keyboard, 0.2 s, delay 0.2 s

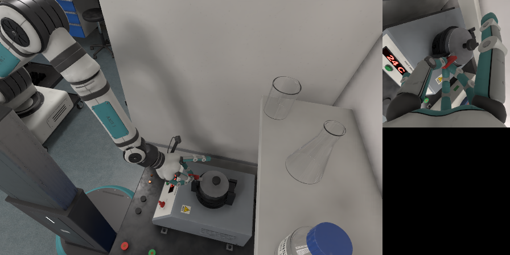R 11 771 418, 71 71 2, 4 0 -100, 5, tips 0 -10 147, 94 -31 143, 4 9 145, -8 9 145, -94 -31 143. Camera 1856, 2 76 65, 100 -2 0

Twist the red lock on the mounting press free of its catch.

> d1 s4 q8 z12 index -2 0 0 ring -2 -1 0 little 1 0 0
